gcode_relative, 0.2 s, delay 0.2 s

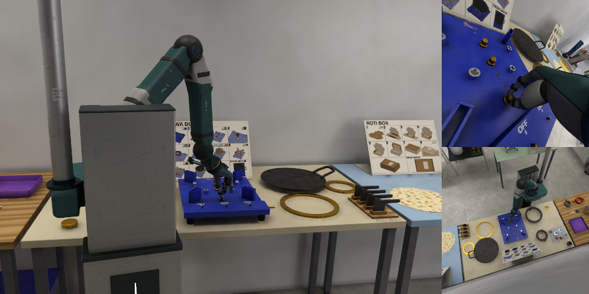R 241 -375 884, 0 0 -100, 40 -92 0, 0, tips 7 40 124, 25 56 125, 7 45 70. Base. Camera -1115 62 1464, 92 -29 -26, -29 -96 3

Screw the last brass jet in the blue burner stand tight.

M100 (thumb) 0.9 3.0 -1.9
M100 (index) -1.9 -1.9 -1.5
